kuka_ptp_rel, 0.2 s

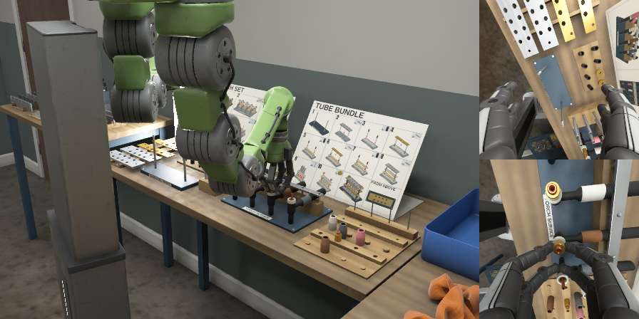R joints -38 14 18 83 115 153 141, 438 85 952, 0 0 -100, 98 22 0, 12, tips 19 -14 146, 18 15 147, -18 6 144, -18 -7 144. L joints 61 -5 81 41 113 156 -133, 301 589 1068, 0 0 -100, 100 -9 0, 126, tips 18 74 147, 18 -74 147, -18 -74 147, -18 74 147. Torso joints 809. Base. Camera -263 -995 1529, 44 82 -35, 88 -48 0

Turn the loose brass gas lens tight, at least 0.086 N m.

R: PTP_REL {A1 -0.40, A2 0.49, A3 -2.70, A4 2.84, A5 -1.57, A6 1.76, A7 17.23}
R: GRIP(0.4)
R: SET_thumb({thumb_x -0.1, thumb_y -4.3, thumb_z 1.6})
R: SET_index({index_x 0.5, index_y 6.6, index_z 2.5})
R: SET_middle({middle_x 0.0, middle_y 3.2, middle_z 0.7})
R: SET_ring({ring_x 0.0, ring_y -3.4, ring_z 0.8})
